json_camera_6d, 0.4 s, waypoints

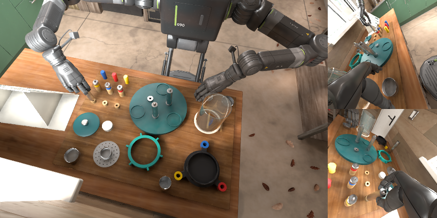R -337 -89 742, -1 45 89, 67 66 -33, 18, tips 15 28 124, 23 61 125, 6 61 125, -9 40 61, -21 40 55. L 207 -78 816, -1 45 89, 98 -17 10, 96, tips 15 12 123, 21 -106 124, 4 -106 125, -13 -107 122, -28 -104 102. Base. Camera 755, 1 -45 -89
{"right": {"position": [-0.337, -0.089, 0.742], "rotation": [0.741, -0.597, 0.307, 0.672, 0.665, -0.327], "gripper": 0.018, "thumb": [0.015, 0.028, 0.124], "index": [0.023, 0.061, 0.125], "middle": [0.006, 0.061, 0.125], "ring": [-0.009, 0.040, 0.061], "little": [-0.021, 0.040, 0.055]}, "left": {"position": [0.207, -0.078, 0.816], "rotation": [-0.191, -0.878, 0.438, 0.982, -0.166, 0.095], "gripper": 0.096, "thumb": [0.015, 0.012, 0.123], "index": [0.021, -0.106, 0.124], "middle": [0.004, -0.106, 0.125], "ring": [-0.013, -0.107, 0.122], "little": [-0.028, -0.104, 0.102]}, "base": [0.000, 0.000, 0.000]}

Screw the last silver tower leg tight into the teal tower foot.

{"right": {"position": [-0.286, -0.111, 0.698], "rotation": [0.368, -0.828, 0.423, 0.930, 0.336, -0.151], "gripper": 0.002, "thumb": [0.016, 0.042, 0.120], "index": [0.023, 0.055, 0.123], "middle": [0.006, 0.054, 0.123], "ring": [-0.010, 0.040, 0.058], "little": [-0.021, 0.040, 0.052]}, "left": {"position": [0.208, -0.078, 0.816], "rotation": [-0.198, -0.876, 0.440, 0.980, -0.170, 0.102], "gripper": 0.096, "thumb": [0.015, 0.012, 0.123], "index": [0.021, -0.106, 0.124], "middle": [0.004, -0.106, 0.125], "ring": [-0.013, -0.107, 0.122], "little": [-0.028, -0.104, 0.102]}, "base": [0.000, 0.000, 0.000]}
